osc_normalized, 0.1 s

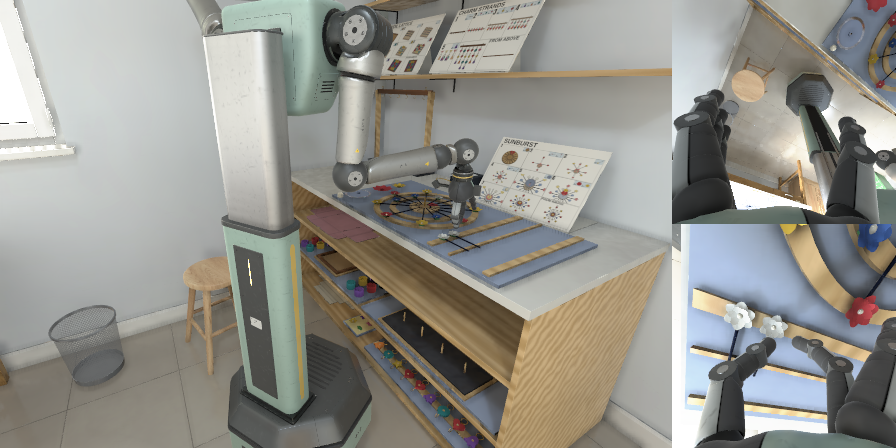R 320 -457 871, 10 0 -99, 99 -3 10, 18, tips 0 -19 145, 23 103 129, 0 17 147, -23 102 129. L 411 330 1315, 0 0 -100, 0 -100 0, 126, tips 0 76 145, 23 -74 147, 0 -74 147, -23 -74 147. Base. Camera -792 -690 1308, 78 50 -38, 53 -85 -2

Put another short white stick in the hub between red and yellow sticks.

[-0.047, -0.041, -0.010, -0.006, 0.006, -0.188, 0.72, 0.000, 0.000, 0.000, 0.000, 0.000, 0.000, 0.000, 0.000, 0.000, 0.000, 0.000, 0.000, 0.000, 0.000, 0.000, 0.000, 0.000, 0.000, -1.00, 0.000, 0.000, 0.000, 0.000, 0.000, 0.000, 0.000, 0.000, 0.000, 0.000, 0.000, 0.000, 0.000, 0.000, 0.000]
